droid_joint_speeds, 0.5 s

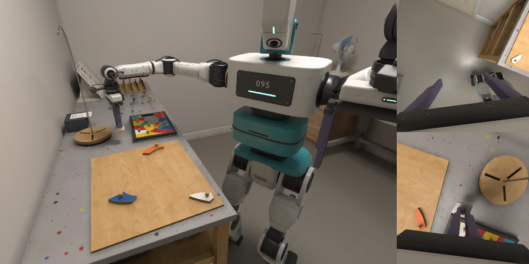R joints 94 94 -92 79 -90 91 2, 331 -653 107, 1 0 -100, -31 -95 0, 13. L joints -22 132 38 100 129 -91 32, 409 318 310, 0 0 -100, 0 -100 0, 128. Torso joints 335. Base. Camera 850 295 573, -69 -57 -46, -63 78 -2

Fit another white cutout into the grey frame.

[0.13, 0.59, 0.00, -0.07, -0.11, 0.09, -0.66, 1.00, 0.00, 0.00, 0.00, -0.01, 0.00, -0.01, 0.00, 0.00, -0.002, 0.000, 0.000, 0.000]
